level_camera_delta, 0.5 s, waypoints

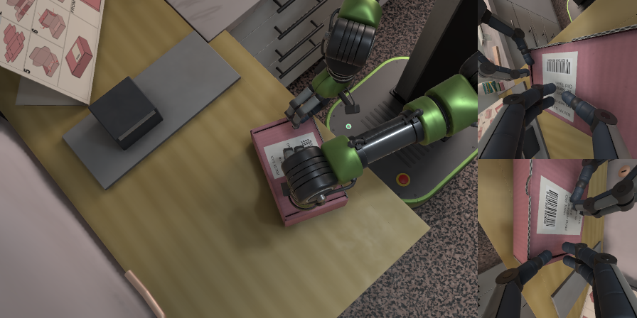R 39 1025 420, -59 71 -38, -60 -70 -39, 15, tips 0 -17 145, 12 16 146, -12 15 146. L 25 1024 320, -12 76 64, 12 65 -75, 9, tips 0 15 146, 12 -11 147, -12 -11 146. Base. Camera 1996, -8 95 31, 100 9 0

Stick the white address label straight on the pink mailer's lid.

R500507501501500500522t500478504i500499500m500500500 L521506509501500499512t500511504i500500500m500500500 B500500500
